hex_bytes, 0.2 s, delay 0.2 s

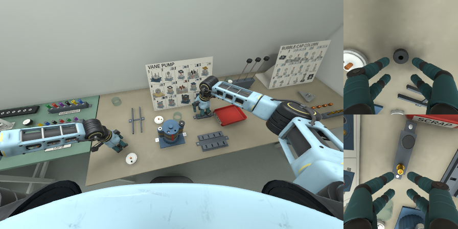R 173 594 403, 0 100 0, 45 0 -89, 22, tips 18 -19 131, 19 19 131, -19 19 131, -19 -20 131. L -288 633 215, 10 99 9, -67 0 74, 40, tips 18 28 131, 19 -28 131, -19 -28 131, -19 28 131. Base. Head 0 57. Camera 1448, 0 84 54, 100 0 0

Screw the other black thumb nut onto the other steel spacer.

800800800800800800CCC800800800800800800800800800800800800800800800800800800A52800800800800800800800800800800800800800800800800800
